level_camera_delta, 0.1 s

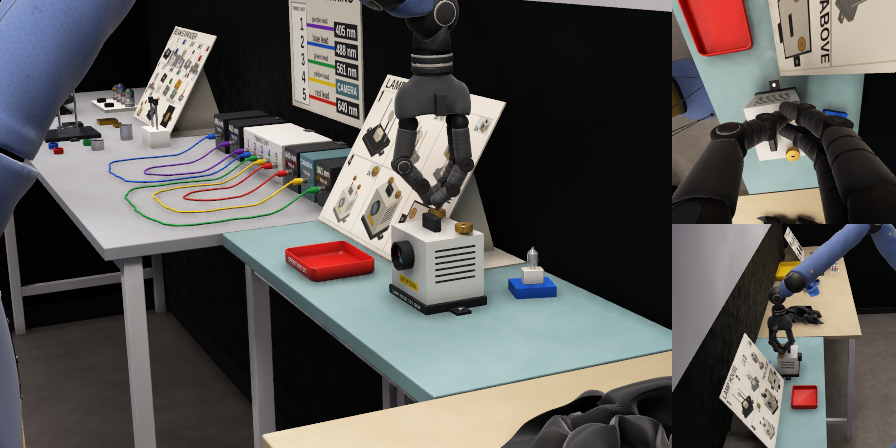R 133 376 1614, 0 100 0, 98 0 18, 0, tips 0 -7 175, 15 3 176, -15 2 176. Base. Camera 525, -1 25 97, 100 3 0

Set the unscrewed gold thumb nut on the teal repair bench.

R500498500500529500518t500484501i500519502m500519502 B500500500
